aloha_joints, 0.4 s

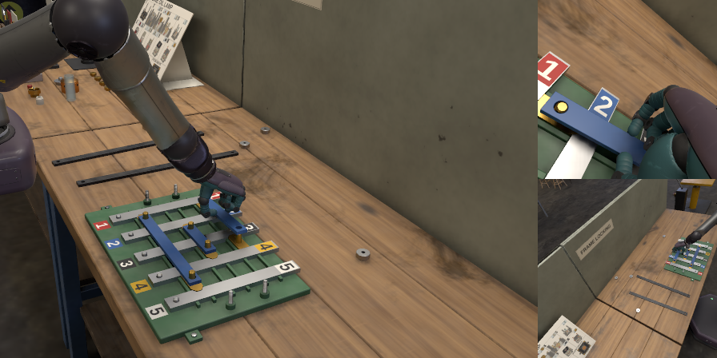R joints 62 66 46 115 38 -22 -86, 500 -112 43, -2 4 -100, 100 1 -2, 10, tips 17 30 107, 18 65 107, 6 45 63, -10 43 56, -22 42 51. Torso joints 775. Base. Camera -12 -1109 702, 48 75 -45, 86 -51 5
[1.083, 1.146, 0.802, 2.006, 0.655, -0.391, -1.506, 0.10, 0.017, 0.030, 0.107, 0.018, 0.065, 0.107, 0.006, 0.045, 0.063, -0.010, 0.043, 0.056, -0.022, 0.042, 0.051, 0.775, 0.000, 0.000, 0.000]

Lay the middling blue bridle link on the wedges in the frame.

[1.118, 1.174, 0.797, 1.977, 0.651, -0.303, -1.505, 0.00, 0.018, 0.048, 0.097, 0.021, 0.049, 0.099, 0.007, 0.045, 0.063, -0.011, 0.042, 0.057, -0.022, 0.042, 0.051, 0.775, 0.000, 0.000, 0.000]
